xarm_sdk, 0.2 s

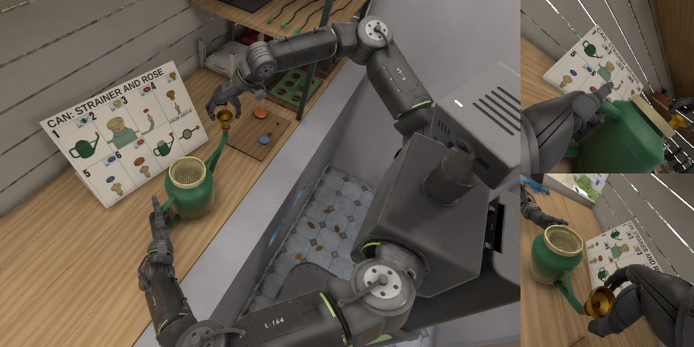R 596 -80 232, -1 -2 -100, 80 60 -2, 58, tips 13 4 104, 20 75 105, 5 74 106, -9 34 56, -18 33 50. L 583 181 99, -4 -100 1, -100 4 -1, 0, tips 57 -79 67, 19 -36 49, 4 -35 44, -10 -35 44, -24 -39 54. Base. Camera 220 442 834, 24 -54 -81, -85 -51 9
right.set_servo_cartesian([596.3, -80.4, 232.4, -179.0, 0.8, 126.8])
right.set_gripper_position(611)
right.move_thumb(12.8, 4.2, 104.3)
right.move_index(19.6, 75.1, 105.3)
right.move_middle(5.2, 74.3, 105.5)
right.move_ring(-8.6, 33.6, 55.6)
right.move_little(-18.3, 33.0, 49.8)
left.set_servo_cartesian([583.5, 180.8, 98.7, -53.0, -89.1, 140.8])
left.set_gripper_position(0)
left.move_thumb(57.1, -79.0, 66.9)
left.move_index(18.8, -35.8, 49.1)
left.move_middle(4.1, -35.2, 44.4)
left.move_ring(-10.1, -34.9, 44.0)
left.move_little(-24.3, -39.2, 53.5)
base.move(0.0, 0.0, 0.0)

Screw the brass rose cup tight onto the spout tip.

right.set_servo_cartesian([598.1, -81.2, 232.3, -179.7, 0.1, 159.7])
right.set_gripper_position(610)
right.move_thumb(12.7, 4.4, 104.3)
right.move_index(19.6, 75.0, 105.3)
right.move_middle(5.2, 74.5, 105.6)
right.move_ring(-8.7, 34.1, 55.1)
right.move_little(-18.1, 32.8, 49.9)
left.set_servo_cartesian([583.7, 181.0, 97.5, 67.5, -89.8, 20.2])
left.move_thumb(53.7, -80.7, 67.3)
left.move_index(19.0, -37.6, 47.0)
left.move_middle(4.1, -38.1, 43.7)
left.move_ring(-10.2, -36.3, 42.2)
left.move_little(-24.5, -39.8, 52.1)
base.move(-0.1, -0.1, 0.0)
